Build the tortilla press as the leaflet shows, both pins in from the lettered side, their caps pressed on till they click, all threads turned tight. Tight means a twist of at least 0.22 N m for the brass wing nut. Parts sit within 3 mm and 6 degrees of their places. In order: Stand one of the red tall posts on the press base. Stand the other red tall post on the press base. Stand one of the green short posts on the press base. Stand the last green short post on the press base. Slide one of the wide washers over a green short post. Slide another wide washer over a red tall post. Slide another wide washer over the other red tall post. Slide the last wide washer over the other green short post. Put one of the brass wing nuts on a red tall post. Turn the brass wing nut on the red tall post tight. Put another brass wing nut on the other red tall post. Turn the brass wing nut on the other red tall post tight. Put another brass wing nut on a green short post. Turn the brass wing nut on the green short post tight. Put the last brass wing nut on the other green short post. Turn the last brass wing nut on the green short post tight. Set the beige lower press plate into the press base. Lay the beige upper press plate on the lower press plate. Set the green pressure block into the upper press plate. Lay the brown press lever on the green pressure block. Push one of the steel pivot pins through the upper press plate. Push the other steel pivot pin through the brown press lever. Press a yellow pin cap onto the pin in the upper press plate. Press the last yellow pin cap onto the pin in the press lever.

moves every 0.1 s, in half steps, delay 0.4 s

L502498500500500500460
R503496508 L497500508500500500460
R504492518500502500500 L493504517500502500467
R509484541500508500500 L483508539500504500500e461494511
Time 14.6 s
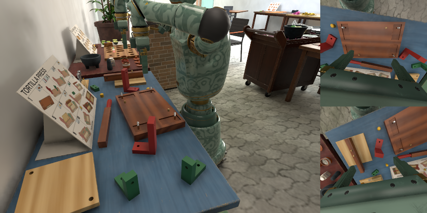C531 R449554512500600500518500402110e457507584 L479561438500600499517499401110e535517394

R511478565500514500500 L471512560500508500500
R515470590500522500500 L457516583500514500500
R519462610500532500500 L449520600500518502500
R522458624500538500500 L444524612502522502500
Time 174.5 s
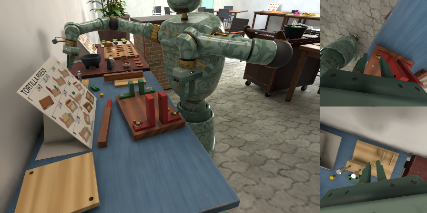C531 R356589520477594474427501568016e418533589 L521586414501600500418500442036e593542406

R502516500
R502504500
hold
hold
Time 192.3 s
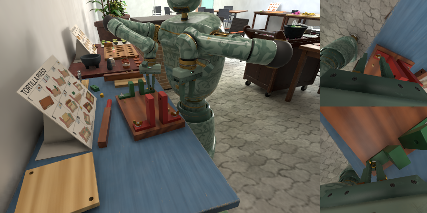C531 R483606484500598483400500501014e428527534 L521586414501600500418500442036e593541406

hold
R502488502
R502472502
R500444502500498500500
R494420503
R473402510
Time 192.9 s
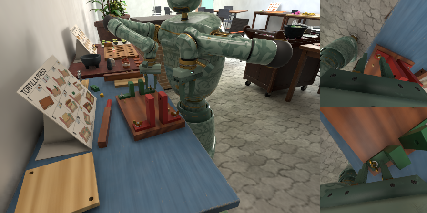C531 R483606484500598483400500501034e428527534 L521586414501600500418500442036e593541406

R448398520500500500482
R415422531
R390454541
R378482546
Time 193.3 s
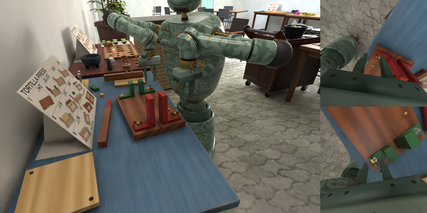C531 R482593484500598482400500500034e428521538 L522586414501600500418500442036e593541406

R374498548
R372506547
R371506549e495522586
R371506549e502516576
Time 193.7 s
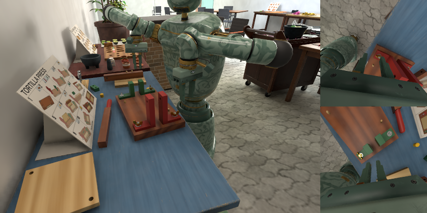C531 R463579491500598482400500499016e424516557 L521586414501600500418500442036e593541406

R372504547502500502500e502518566
R372504547
R371504549
R371506549
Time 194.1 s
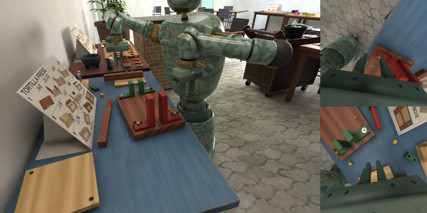C531 R437579500501598482400501499016e420521578 L521586414501600500418500442036e593542406

R371504549
R373504550
R373504550
R373512550502500502500
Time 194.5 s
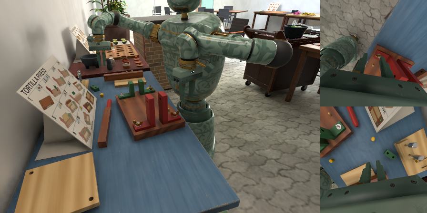C531 R411580509501598482400501499016e421525590 L521586414501600500418500442036e593541406

R378524548
R394552541
R415580535
R446594524
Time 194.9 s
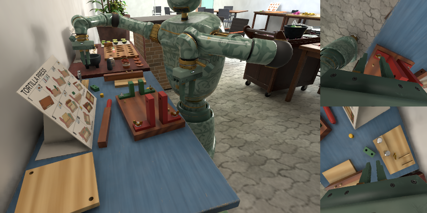C531 R384580519501598481400501499016e420528592 L521586415501600500418500442036e593541406

R473590514
R489568507
R498542504
R500520502
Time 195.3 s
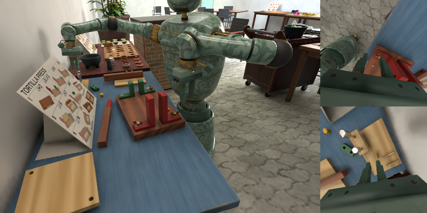C531 R364592526501598482400501499016e418533585 L521586414501600500418500442036e593541406

hold
hold
hold
hold
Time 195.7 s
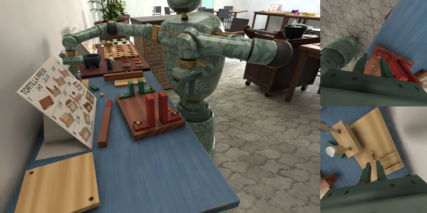C531 R362604527500598482400500499016e416540583 L521586414501600500418500442036e593541406

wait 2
R500518500500496500500
R500536500e497508490
R500544500e497512490
R500536500500498500500e499516494
R500522502
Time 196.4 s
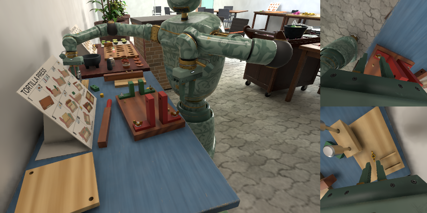C531 R362605527500598482400500499016e416541584 L521586414501600500418500442036e593541406

hold
hold
R502496500500500502484
hold
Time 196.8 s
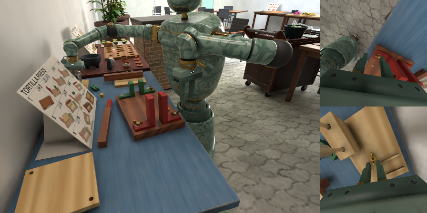C531 R361613527501598482400500497016e416543582 L521586414501600500418500442036e593541406

hold
hold
hold
hold
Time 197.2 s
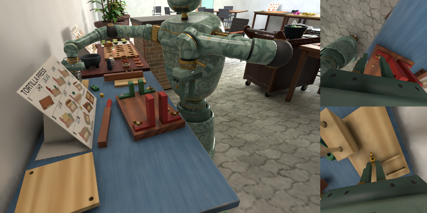C531 R361614527500598482400500496003e416544582 L521586414501600500418500442036e593541406

R500488500
R502472500
R504444500
R508420497500498500500
R519398488500494500500
R532388477500490498500
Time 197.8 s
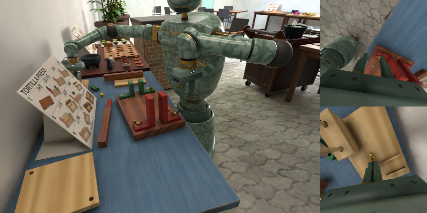C531 R361613527500598482400499496003e416544582 L521586414501600500418500442036e593541406

R556394459500480498500
R577412444500470500500
R594440432502460500500
R603464424502456498500
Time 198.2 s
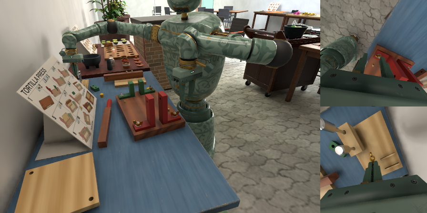C531 R363598526500598482400499495003e417537584 L521586415501600500418500442036e593541406

R607484421500452498500e503474464
R611498419500448498500e502482458
R613504419500446498500e500490450
R613504419498446498500e501494446
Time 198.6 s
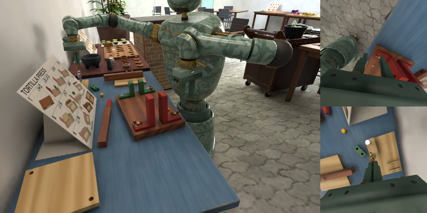C531 R378579515503598483403498475003e419527583 L521586415501600500418500442036e593541406

R611502419498448498500e505488436
R611502421500450498500
R611502421500452500500
R609508421498456500500
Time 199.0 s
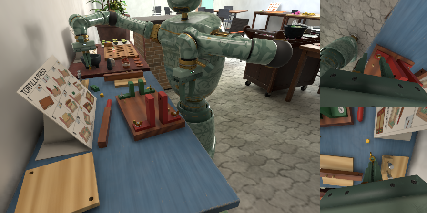C531 R400578499509599486418499443003e419524575 L521586415501600500418500442036e593541406

R601528426498462498500
R590550435500470498500
R560570457500482500500
R532578479498492500500
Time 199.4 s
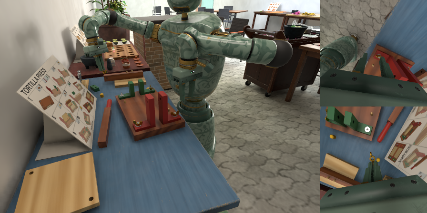C531 R423578483513599491444500417003e421521560 L521586414501600500418500442036e593541406

R511564493
R504540498
R502518500
hold
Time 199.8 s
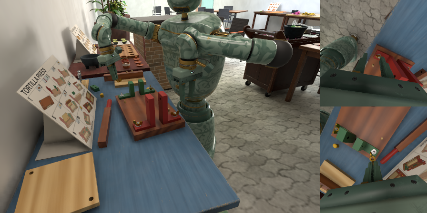C531 R440588470515599495463500407003e424525544 L522586414501600500418500442036e593541406

hold
hold
hold
hold
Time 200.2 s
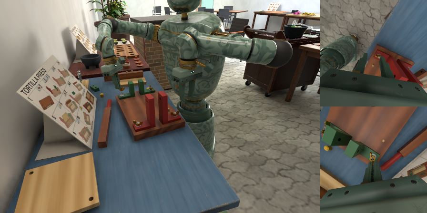C531 R442597469515599494464500407003e423530543 L521586414501600500418500442036e593541406

hold
R500500502
R498504502500502500500
R498508502
R498508502
R500508502
R502510500
R502510500
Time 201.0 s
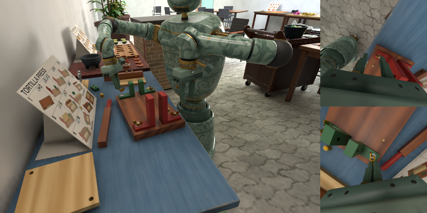C531 R442598469515599493463500407003e423531543 L521586414501600500418500442036e593541406

R500510500
R500510502
R500510502
R500508502
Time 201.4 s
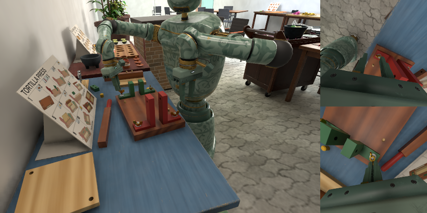C531 R442600469516599493463500407003e423532543 L521586414501600500418500442036e593541406

hold
hold
hold
hold
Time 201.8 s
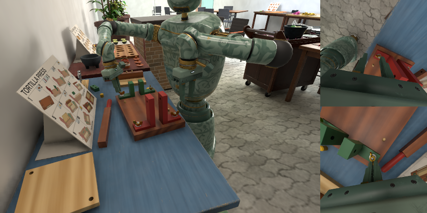C531 R441603469516599493463500407003e422533543 L521586414501600500418500442036e593541406

hold
hold
hold
R500498500500500500535
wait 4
R510500495
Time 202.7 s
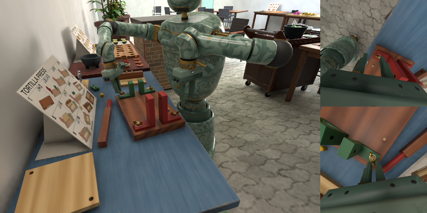C531 R441603469516599493463500407027e422534543 L521586414501600500418500442036e593541406

R523502488
R534502475
R539500465
R528498458
R504498456
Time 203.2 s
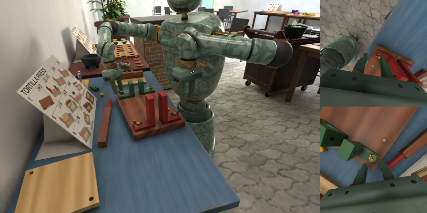C531 R443603468516599493463500407038e423534542 L521586415501600500418500442036e593541406

R477500468
R455500482
R447500506
R449500528
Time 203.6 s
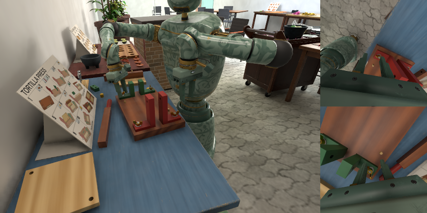C531 R449603461516599494463500407038e426534535 L522586414501600500418500442036e593541406

R468500543
R496500548500500500500
R525498536
R546498520
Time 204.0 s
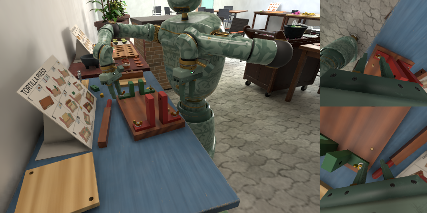C531 R440603458516598494463500407038e427536532 L522586414501600500418500442036e593541406

R554498499
R550498474
R534498459
R506500454
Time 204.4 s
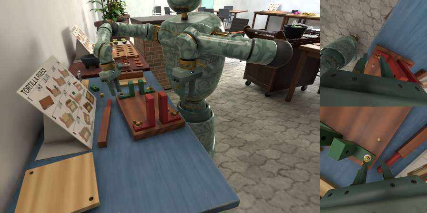C531 R441603466516598493463499407037e423535540 L521586414501600500418500442036e593541406

R477500466
R455500482
R447500506
R449500528
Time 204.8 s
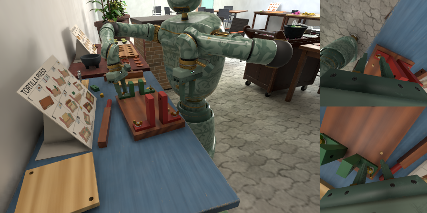C531 R449603461516599494463500407038e426535535 L522586414501600500418500442036e593541406

R466500541
R496500548
R525498536
R546498520
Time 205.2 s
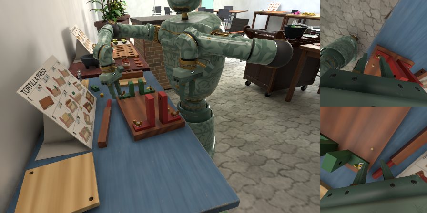C531 R440603458516598494463500407038e427536532 L522586414501600500418500442036e593541406

R554498497
R552498474
R533500461
R506500456
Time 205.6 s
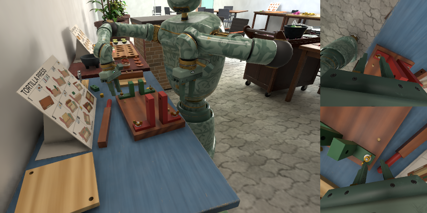C531 R441604466516598493463499407037e423535540 L521586414501600500418500442036e593541406

R477500466
R454500480
R445500505
R449500528
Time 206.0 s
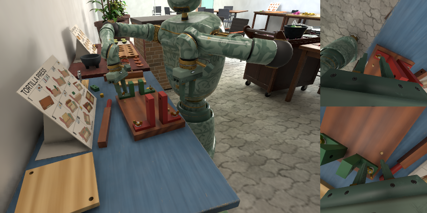C531 R449604461516599494463500407038e426535535 L522586414501600500418500442036e593541406

R468500541
R498500546
R525498536
R544498522
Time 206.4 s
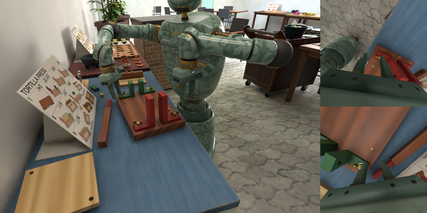C531 R440604458516599494463500407038e427536532 L522586414501600500418500442036e593541406

R554498499
R552498474
R536500459
R506500454
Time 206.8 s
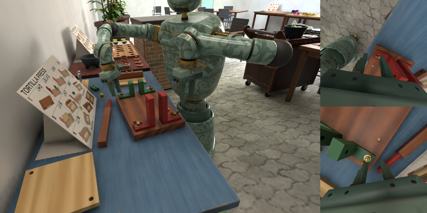C531 R441604466516599493463499407037e423535540 L521586414501600500418500442036e593541406

R477500466
R456500480
R447500506
R449500528
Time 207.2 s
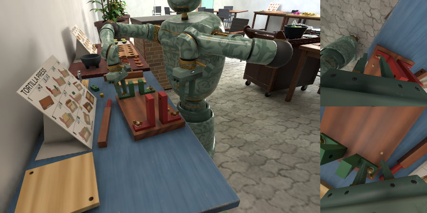C531 R449604461516599494463500407038e426535535 L522586414501600500418500442036e593541406

R466500541
R494500546
R523500534
R545500518
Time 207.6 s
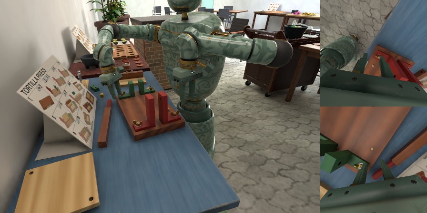C531 R441604458516598494463500407038e427537532 L522586414501600500418500442036e593541406

R544504508
R529506510
R513506509
hold
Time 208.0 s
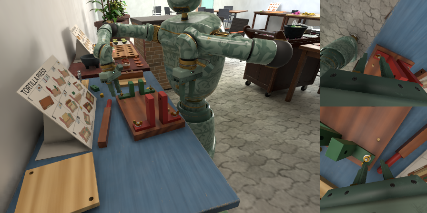C531 R440604466516598493463499407037e423536540 L521586414501600500418500442036e593541406

R500500502
hold
R502500502500500500462
hold
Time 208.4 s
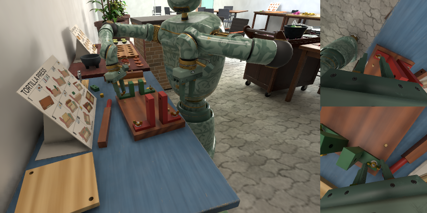C531 R445606467516599493463500407038e423536540 L521586414501600500418500442036e593541406

hold
hold
hold
R500500502500510500500e502490498
R500500500500524500500e500492504
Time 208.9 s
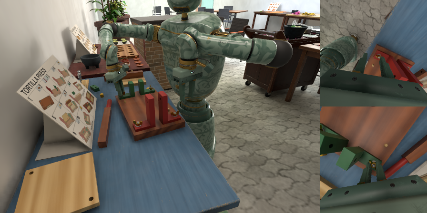C531 R445606467516598493463500407014e423536540 L521586414501600500418500442036e593541406

R500500502500536500500
R500500502500538500500
R500500502500538500500
R500500502500540500500
R500498502500540500500
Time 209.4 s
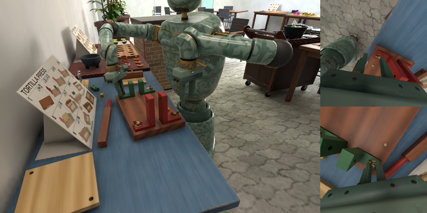C531 R445606467516598492456500410014e423535541 L522586414501600500418500442036e593541406

R500498502500538500500
R500498502500538500500
R500498502500540500500
R500498502500540500500
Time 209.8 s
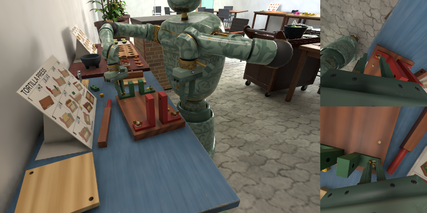C531 R445606467513598488433500426014e422535542 L522586414501600500418500442036e593541406

R500498502500540500500
R500498502500534500500
R500498502500524500500
R500498502500518500500
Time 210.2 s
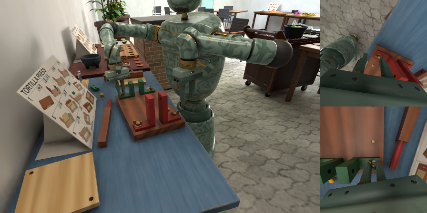C531 R445606467509598485415500447014e422535543 L521586414501600500418500442036e593541406

R500498502500516500500
R500498502500516500500
R500498502500516500500
R500498502500498500500
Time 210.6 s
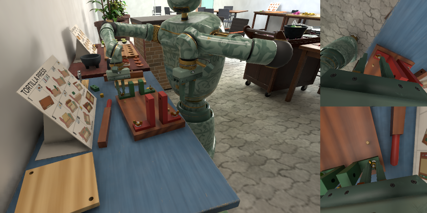C531 R445606467506598483406500466014e421535544 L521586414501600500418500442036e593541406

hold
hold
hold
hold
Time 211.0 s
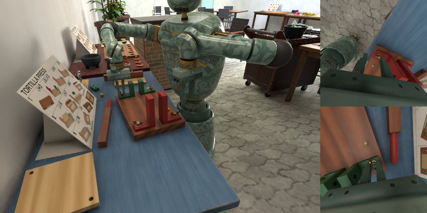C531 R445606467505598483403501475014e421535544 L521586414501600500418500442036e593541406

R500498500500500500520
hold
hold
R502500502
hold
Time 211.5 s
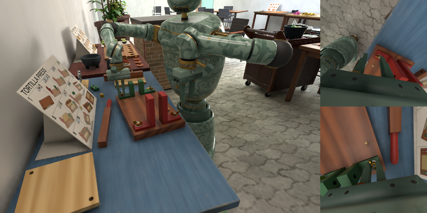C531 R445606467506598483404501473014e421535544 L521586414501600500418500442036e593541406

hold
hold
R500488500
R500474502
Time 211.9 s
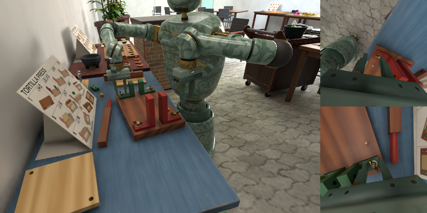C531 R445606467506598483404501473034e421535544 L521586414501600500418500442036e593541406

R502450502
R501428508500504500500
R499412532502524500500
R499408558504548500500
R499422578506566501500
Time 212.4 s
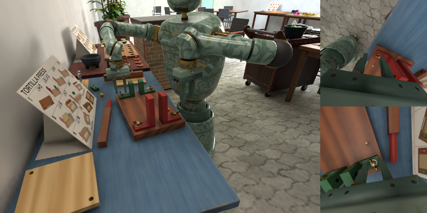C531 R445602468506598483404501473034e422534544 L521586414501600500418500442036e593541406

R501436588508574501500
R500448590510578499500
R501450586510578497500
R501452582510578497500
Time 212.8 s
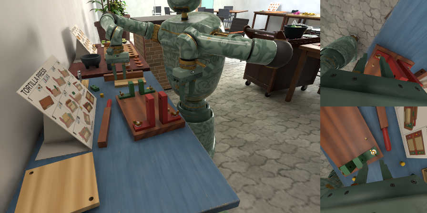C531 R445585476501599484400501495034e422524551 L521586414501600500418500442036e593541406

R501452580508578495500e511472559
R503452583506578495500
R503450585506578495500
R503446587507578493500
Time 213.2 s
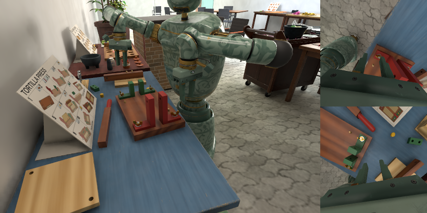C531 R445574494495599490413501549034e422517565 L521586414501600500418500442036e593541406

R505444587507574493500
R505446581505562492500
R504454571502548494500e509514559
R502466550502532496500e505514539
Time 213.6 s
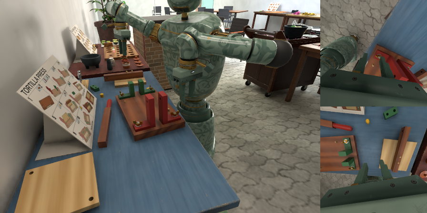C531 R445564511496600497452501588034e424513579 L521586414501600500418500442036e593541406

R501480532502518498500
R501490514
hold
hold
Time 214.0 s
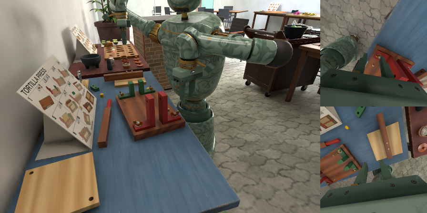C531 R446553526499600499491501600034e427514594 L522586415501600500418500442036e593541406

hold
hold
B501501500
B502504502
